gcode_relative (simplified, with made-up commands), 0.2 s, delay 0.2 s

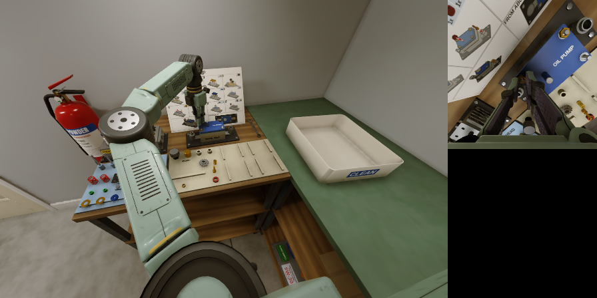R 863 -78 98, 0 0 -100, -80 -59 0, 12. Camera 234 -23 511, 68 -20 -70, -28 -96 0

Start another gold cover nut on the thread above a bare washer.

G91 G1 X2.1 Y0.2 Z-0.1 A0.0 B0.0 C-22.8 S6.6
